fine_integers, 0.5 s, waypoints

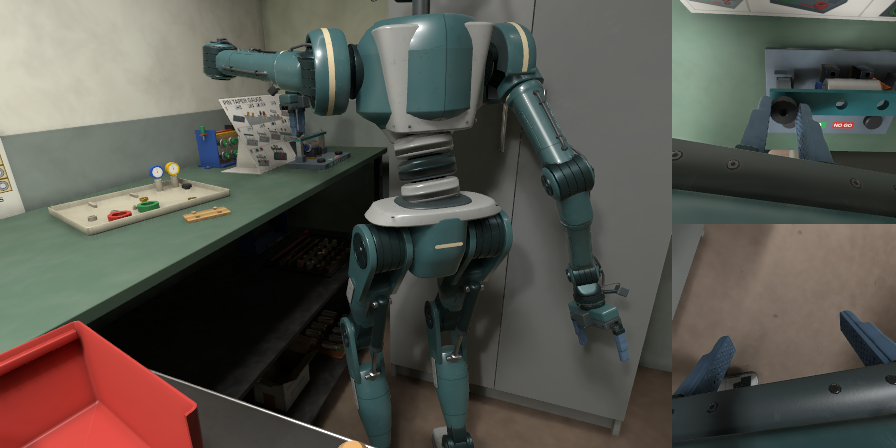R -155 -444 494, -27 -21 -94, -96 -5 29, 110. L 484 243 1032, 1 0 -100, 69 -73 1, 26. Base. Camera -870 368 1181, 93 -16 -34, -19 -98 -5
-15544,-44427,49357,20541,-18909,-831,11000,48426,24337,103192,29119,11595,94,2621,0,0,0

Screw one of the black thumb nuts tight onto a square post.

-15554,-44422,49386,20538,-18903,-834,11000,48397,24371,102986,31028,-4573,24,1820,-11,-4,2
